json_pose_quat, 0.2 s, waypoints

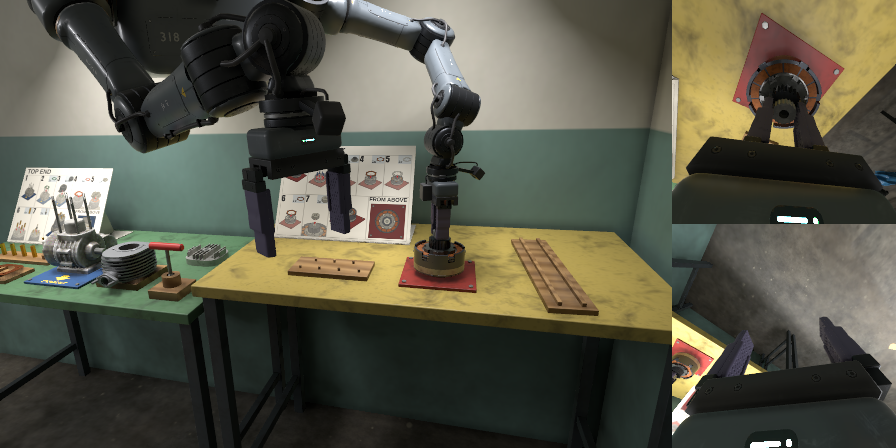R 603 -45 275, 2 3 -100, 15 -99 -3, 94. L 321 427 110, 0 0 -100, 89 -46 0, 31. Base. Camera 1041 -244 431, -84 46 -29, 49 87 -4
{"right": {"position": [0.603, -0.045, 0.275], "rotation": [0.014, -0.997, -0.075, -0.013], "gripper": 0.094}, "left": {"position": [0.321, 0.427, 0.110], "rotation": [0.001, 0.853, 0.522, -0.001], "gripper": 0.031}, "base": [0.000, 0.000, 0.000]}

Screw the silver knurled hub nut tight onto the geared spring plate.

{"left": {"rotation": [0.001, 0.951, 0.308, -0.002], "gripper": 0.019}}
